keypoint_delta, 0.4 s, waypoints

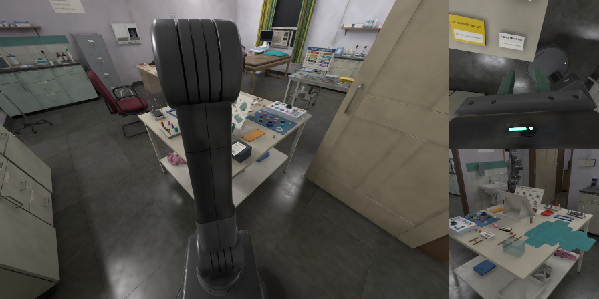R -42 442 551, 0 100 0, 85 0 -52, 36. Base. Head -4 40. Camera 674, 0 64 76, 100 0 0

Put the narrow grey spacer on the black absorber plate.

R500500500 B509457558 E501500
